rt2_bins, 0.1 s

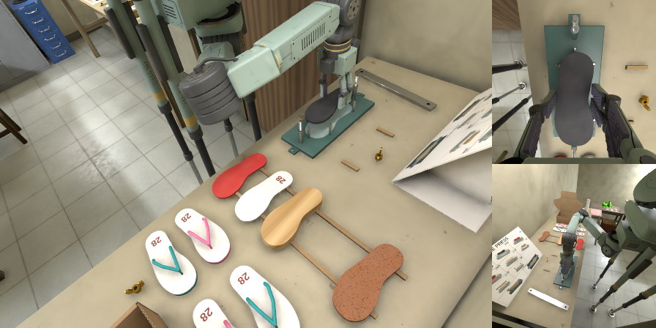R 517 139 88, 1 0 -100, 100 -1 1, 58. Base. Camera 917 -437 632, -57 33 -76, 66 74 -17

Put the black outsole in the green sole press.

0 128 128 127 128 128 128 142 128 128 128
